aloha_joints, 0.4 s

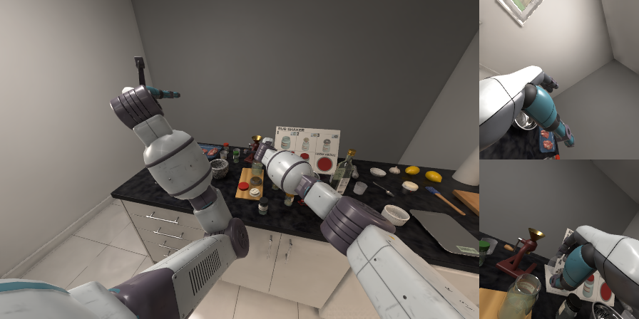R joints 81 -5 -72 44 -3 -46 78, 1016 200 1080, 57 8 -82, 82 -4 57, 48, tips 22 23 154, 30 92 155, 6 91 154. L joints 60 -6 32 132 -28 -80 66, 609 543 1456, 98 15 -11, 16 -99 5, 119, tips 21 14 152, 30 -130 154, 6 -130 154. Torso joints 552. Base. Camera 135 34 1555, 80 31 -51, 37 -93 0
[1.052, -0.105, 0.557, 2.306, -0.493, -1.393, 1.158, 1.00, 0.021, 0.014, 0.152, 0.030, -0.130, 0.154, 0.006, -0.130, 0.154, 1.415, -0.090, -1.250, 0.774, -0.058, -0.810, 1.369, 0.41, 0.022, 0.023, 0.154, 0.030, 0.092, 0.155, 0.006, 0.091, 0.154, 0.552, 0.000, 0.000, 0.000]

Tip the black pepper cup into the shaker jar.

[1.054, -0.104, 0.558, 2.307, -0.489, -1.394, 1.157, 1.00, 0.021, 0.013, 0.152, 0.030, -0.130, 0.154, 0.006, -0.130, 0.154, 1.432, -0.103, -1.300, 0.734, -0.046, -0.778, 1.403, 0.38, 0.022, 0.025, 0.153, 0.030, 0.090, 0.154, 0.006, 0.090, 0.154, 0.551, 0.000, 0.000, 0.000]
